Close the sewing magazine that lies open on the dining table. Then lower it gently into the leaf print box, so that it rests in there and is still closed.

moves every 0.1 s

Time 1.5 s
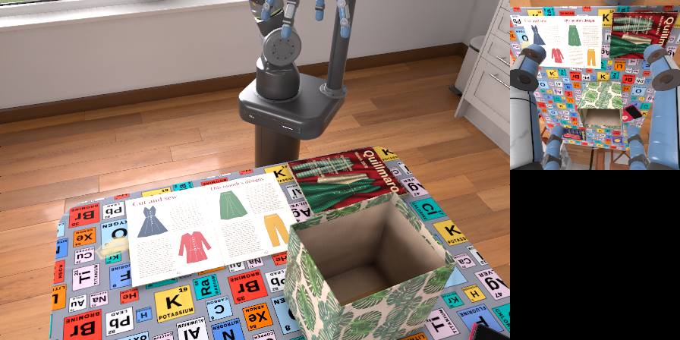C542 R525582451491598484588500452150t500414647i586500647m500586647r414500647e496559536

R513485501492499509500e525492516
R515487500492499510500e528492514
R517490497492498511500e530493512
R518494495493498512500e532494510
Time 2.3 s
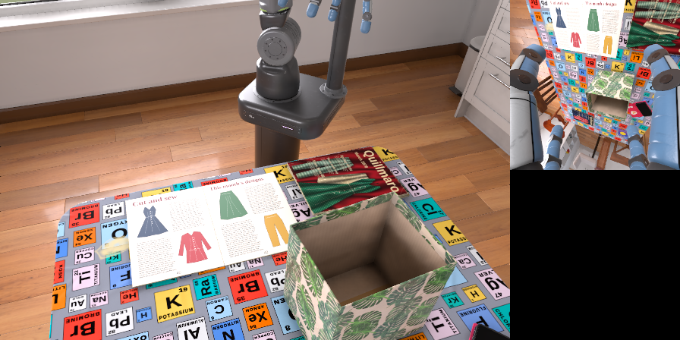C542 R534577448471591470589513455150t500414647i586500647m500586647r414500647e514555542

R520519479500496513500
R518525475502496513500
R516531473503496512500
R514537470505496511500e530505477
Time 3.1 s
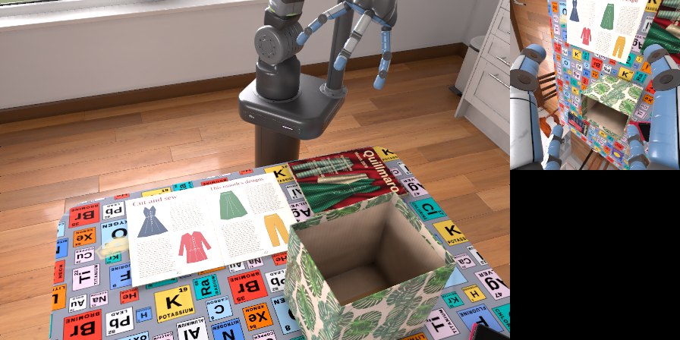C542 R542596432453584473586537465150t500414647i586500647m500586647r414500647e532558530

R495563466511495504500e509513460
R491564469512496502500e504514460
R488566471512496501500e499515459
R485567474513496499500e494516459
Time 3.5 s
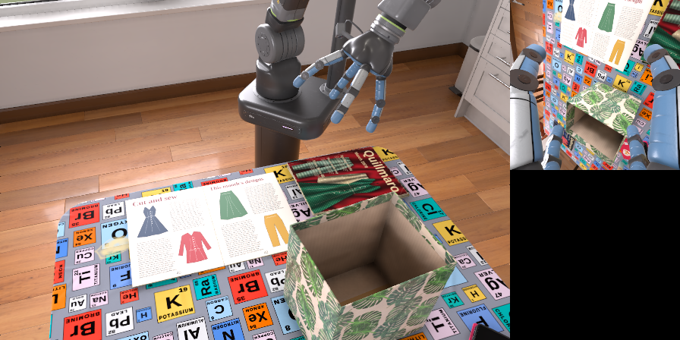C542 R540615423451585482586544474150t500414647i586500647m500586647r414500647e534562518

R484567477513497497500e490517460
R482566480512497495500e486517461
R482564483512498494500e482518463
R481561485511498492500e478518466
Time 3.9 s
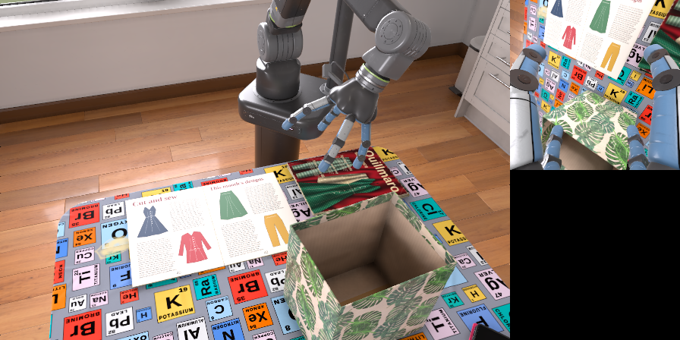C542 R535635416454588492588544482150t500414647i586500647m500586647r414500647e531567506

R481558488510498491500e475518468
R481554490509499490500e473518471
R482551492509499489500e471518474
R484547494508500489500e470518477
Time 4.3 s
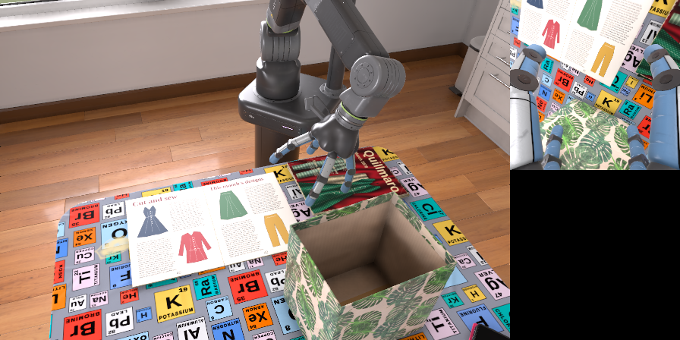C542 R530652413462593500592537488150t500414647i586500647m500586647r414500647e523573497

R485543495507500489500e470517480
R486538496505500489500e470516483
R487534497504500489500e470515486
R488529498504501489500e471514489
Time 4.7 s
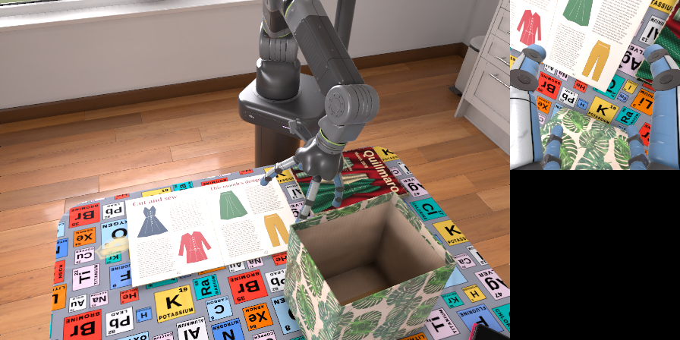C542 R526663412472596506595529490150t500414647i586500647m500586647r414500647e515578491

R490526498503501489500e473513490
R491522499503501490500e475512492
R492518498502501491500e477511494
R493515499501501492500e479510495
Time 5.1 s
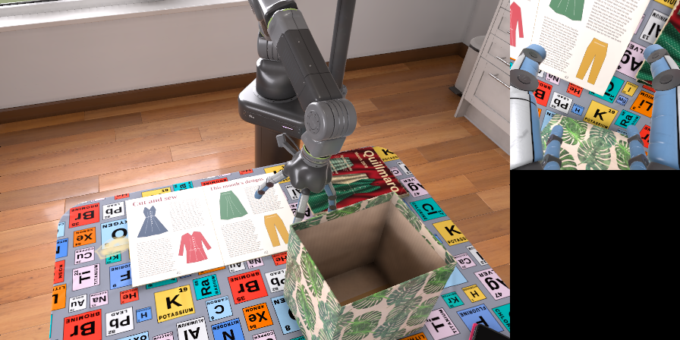C542 R523672412483598510598518490150t500414647i586500647m500586647r414500647e507581488

R494512499501501493500e482508497
R495510499e485507498
R496508499500501496500
R497505499500501497500
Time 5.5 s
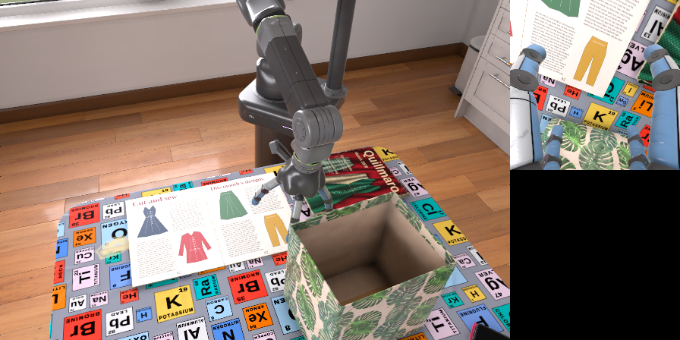C542 R522675411489599511599512489150t500414647i586500647m500586647r414500647e502584487

hold
hold
R500501500
hold
hold
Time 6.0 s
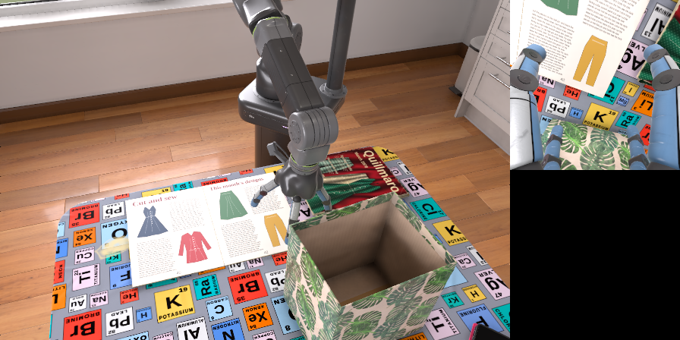C542 R522676411491599511599510488150t500414647i586500647m500586647r414500647e501584487

R500504500t500505500i495500500m500495500r505500500
R500508500t500510500i490500500m500490500r510500500
R500511500t500511500i489500500m500489500r511500500
R500513500t500509500i489500500m500489500r511500500
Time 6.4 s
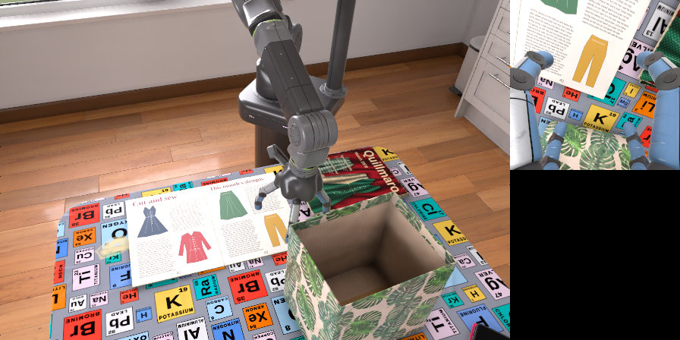C542 R522678411491599511599510488133t500425647i575500647m500575647r425500647e501585487

R500513500t500507500i489500500m500489500r511500500
R500514500t500505500i489500500m500489500r511500500
R500514500t500505500i489500500m500489500r511500500
R500514500t500506500i496500500m500496500r504500500
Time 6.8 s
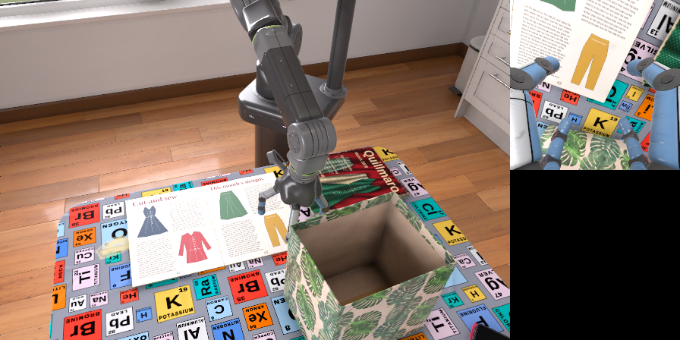C542 R522681411491599511599510488115t500432647i563500647m500563647r437500647e501586486

R500514500t500508500i496500500m500496500r504500500
R500513499i501500500m500501500r499500500
R500514499t500505500i486500499m500486499r514500499
R500514499t500499500i499500500m500499500r501500500
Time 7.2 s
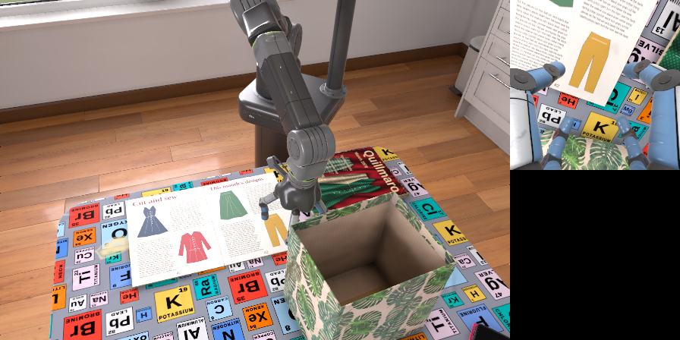C542 R522685411491599511599510488102t500440647i558500647m500558647r442500647e501588485

R500514500t500500499i499500500m500499500r501500500
R500514500t500502500i504500500m500504500r496500500
R500513500t500503500
R500514500
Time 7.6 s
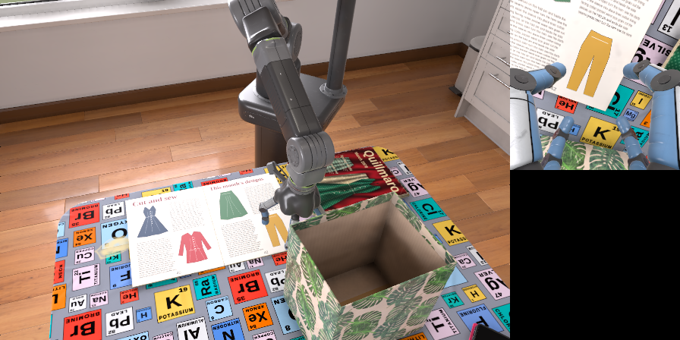C542 R522690411491599511599510488100t500442647i558500647m500558647r442500647e500590483

R500514500
R500514500
R500514500
R500514500
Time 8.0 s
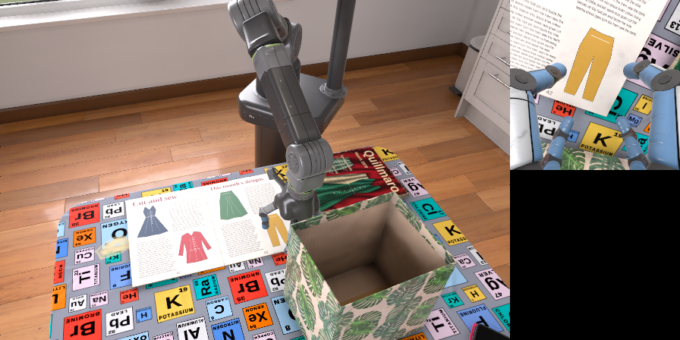C542 R522694411491599511599510488100t500442647i558500647m500558647r442500647e500591482

R500514500
R500514500
R500510500
hold
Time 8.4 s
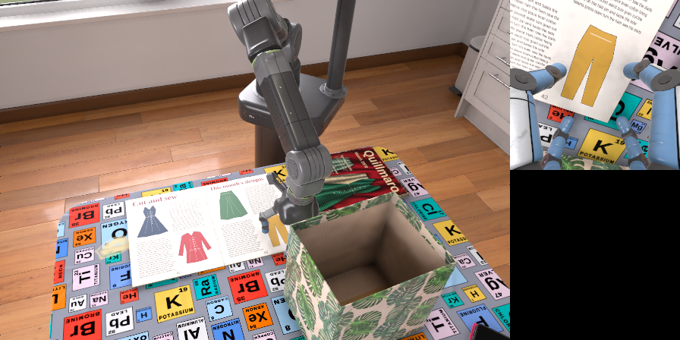C542 R522698411491599511599510488100t500442647i558500647m500558647r442500647e500593481

R500503500
hold
hold
R491501505m499501500
R481500510r499501500
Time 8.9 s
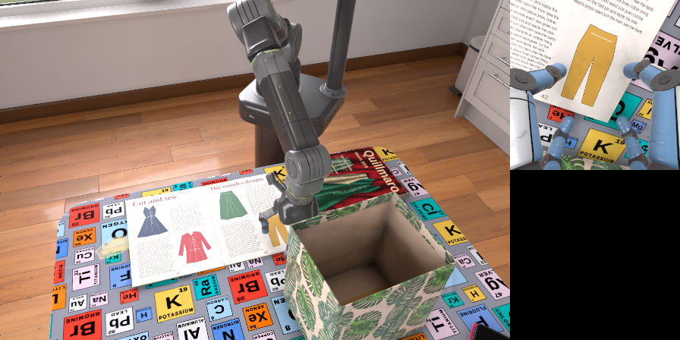C542 R521698411492599510599509488101t500442647i558500647m500559646r442500647e500593481

R465500515m499501500
R451500519r499500500
R441500521
R433501523m500497501r500499500
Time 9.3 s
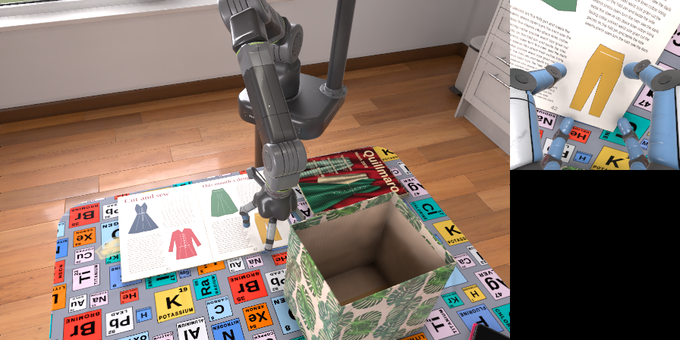C542 R508698417492599510599509488103t500442647i558500647m500561646r441501646e494589486

R431501524
R430501524m500496501r500498500
R431501523m500495500
R436500522m500494500r501499500
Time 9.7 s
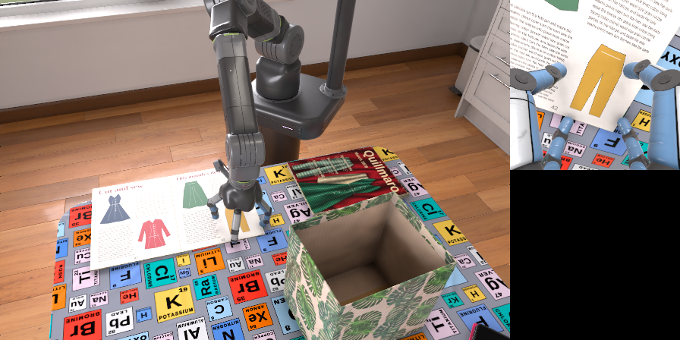C542 R490697422492599510599509488103t500442647i558500647m500561647r441500646e486586492

R452495516m500494500
R469487511t500502500i498500500m500498500r503501500
R478481509498501499500t500507500i492500500m500501500r501501500
R477476510494502497500t500511500i488500500
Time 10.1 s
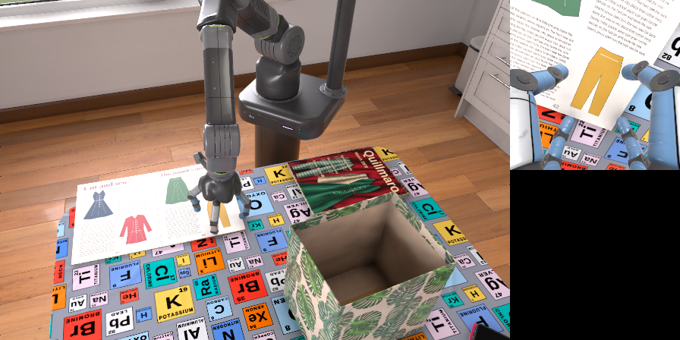C542 R477694427492599510599509488096t500447647i553500647m500559647r443500646e482584497

R466473516490503495500t500511500i488500500r499500500
R455472522486505493500t500512500i488500500
R444478528482506491500t500502499i498500499m500497500r503500500
R438486532479507489500t500508498i487500497m500482499r518500499
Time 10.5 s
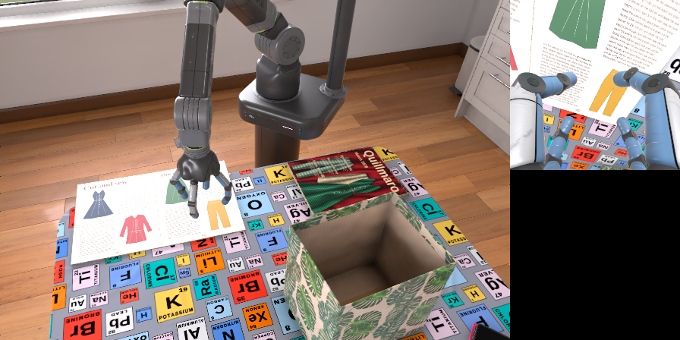C542 R466687432498600499599502483086t500458647i543500647m500560646r443500646e478577510

R434495534478508489500t500503500i497500500m500498500r502500500
R432500534477508489500t500504501i496500501m500497500r503500500
R431502534477508489500t500502501m500496500r504500500
R430504535477508489500m500488500r512500500e453526571
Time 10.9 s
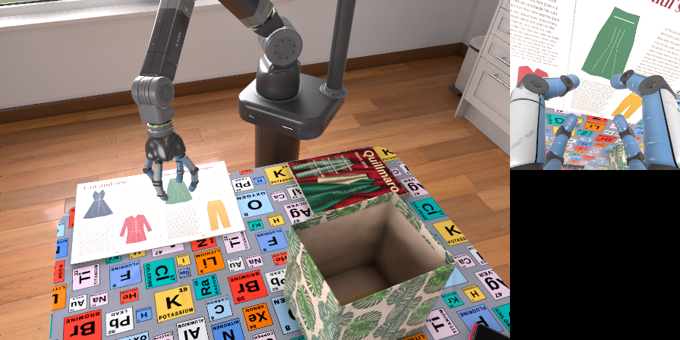C542 R447686441509597476596486477074t500462647i538500647m500551646r451500646e468576528

R431505535477508488500m500488500r512500500e447542579
R431505535477508488500m500490500r505500500e446559587
R430504535477508488500m500495500r504500500e450574590
R430503535477508489500t500505499i493500498m500494499r506500499e459586587
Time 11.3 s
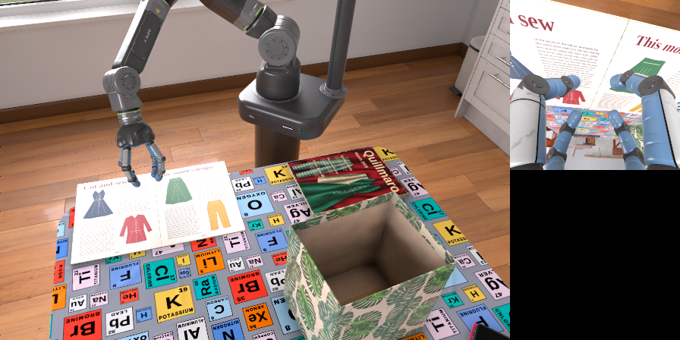C542 R425688451518585451591466475060t500463647i537500647m500539646r461500646e452590552

R430504535477508489500t500500499i500500499m500498500r502500500e469596580
R430504536476509489500t500499500i501500500e479603569
R430506536477509489500e488608554
R433509534478508489500e496607538
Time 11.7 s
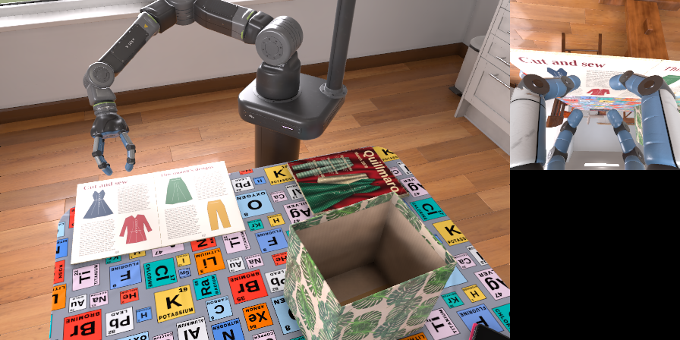C542 R404688461522569431584451478058t500463646i536500646m500537646r463500646e444619574

R446520528482507491500e500594520
R462532520487505493500
R478538511492503496500
R490536505
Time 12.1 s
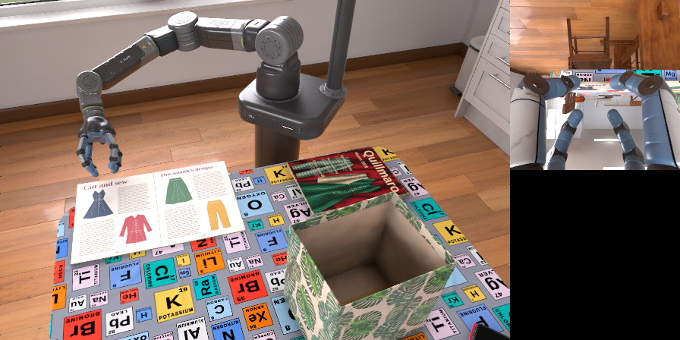C542 R393694467523557421580442481058t500463646i536500646m500537646r463500646e444644578

R496525501498501499500
hold
hold
hold
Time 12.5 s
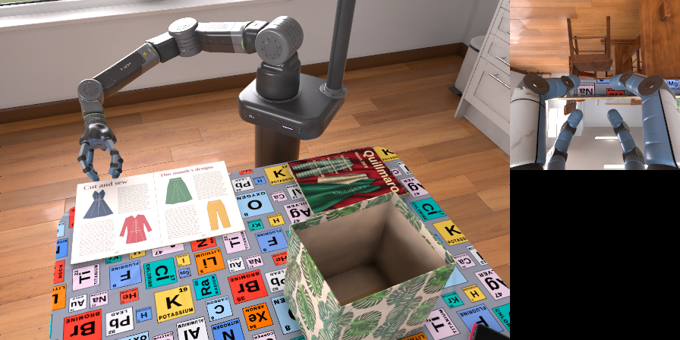C542 R392701467523556420579441482058t500463646i536500646m500537646r463500646e444648577

R500501500
hold
R502501499
R507501494500501500500
R514502489500502500500
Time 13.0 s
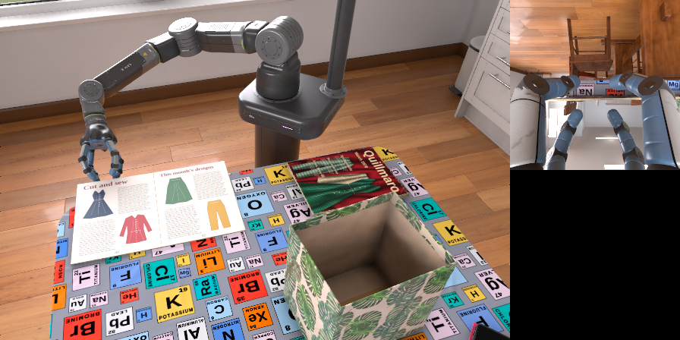C542 R393701466523556420579441481058t500463646i536500646m500537646r463500646e444648578

R516502482500503500500
R516502477
R513501472
R511499471500500502500
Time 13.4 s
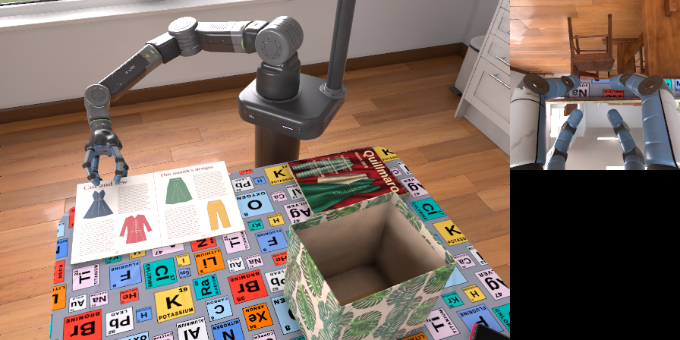C542 R397702459521556420578441480058t500463646i536500646m500537646r463500646e444648577

R509492478498494509500
R509483487496488518500
R509475497493482525500
R508471504492480529500
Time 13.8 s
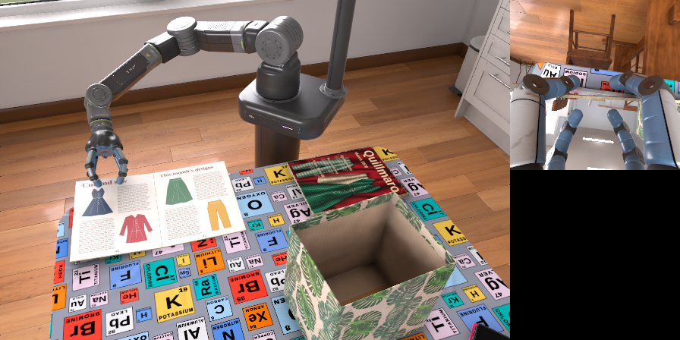C542 R400697455520556420589455491058t500463647i536500646m500537646r463500646e443647576

R510469507492478531500
R511468509492478532500
R513468510492477532500
R516468511492477532500
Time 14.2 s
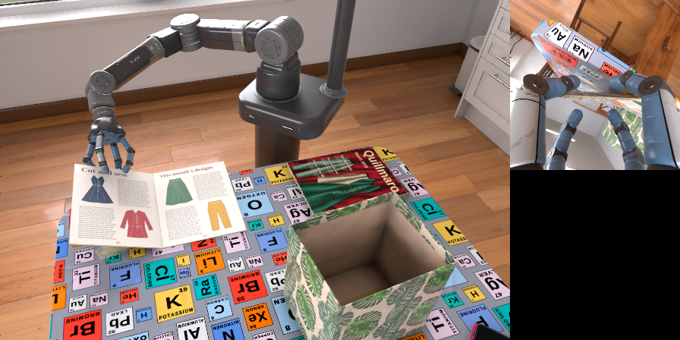C542 R403689458520556420598482512058t500463647i536500646m500537646r463500646e445646581

R520467513491477532500
R525466514491477532500
R530467515491478532500
R533469516492478532500
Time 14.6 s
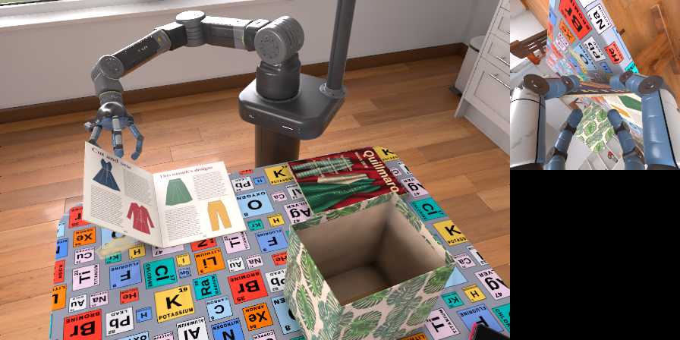C542 R410678462521556420591520537058t500463647i536500646m500537646r463500646e448645587

R536473517493478532500
R538476518494477532500
R540481517496476532500
R542486515499475532500
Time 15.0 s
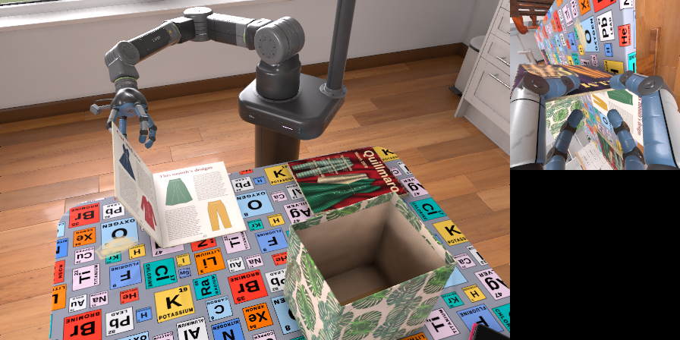C542 R422671467520558421568550554058t500463647i536500646m500537646r463500646e453645595

R542492512500474530500e509498513
R542498509501473529500e505499507
R540504506501471527500
R539510503501470527500
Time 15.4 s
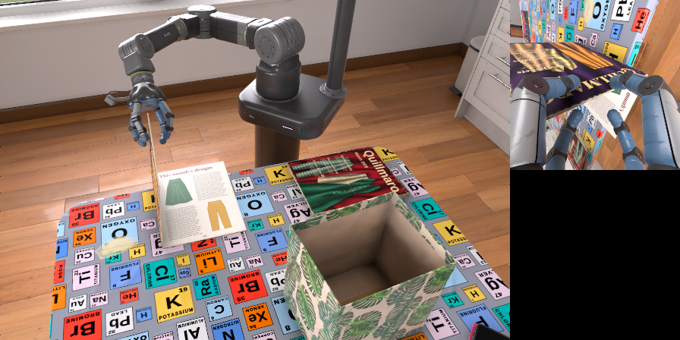C542 R434670470523565428533565569058t500463647i536500646m500537646r463500646e456644599

R538515502500469526500
R537519501499469526500
R537524501498469525500
R535528501497469525500
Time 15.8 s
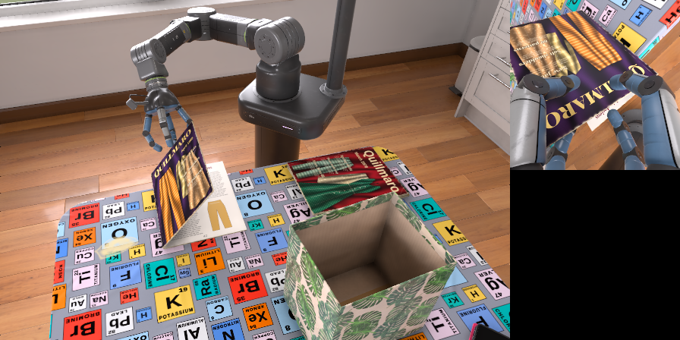C542 R445676471526571435491569572058t500463647i536500646m500537646r463500646e455645598

R534532501496469524500
R531535502494470524500r500499500
R527536502493472523500e507523502
R522535503492475521500e508515506
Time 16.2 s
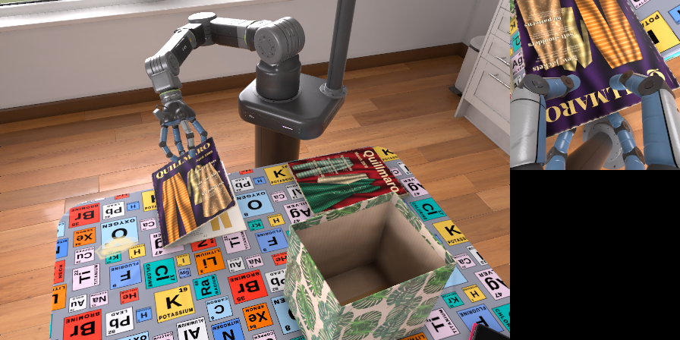C542 R454687471527574439454566559058t500463647i536500646m500537646r463500646e456650598

R513527511494482515500e511503512
R504517520496489509500e515495519
R497509527
R494504528
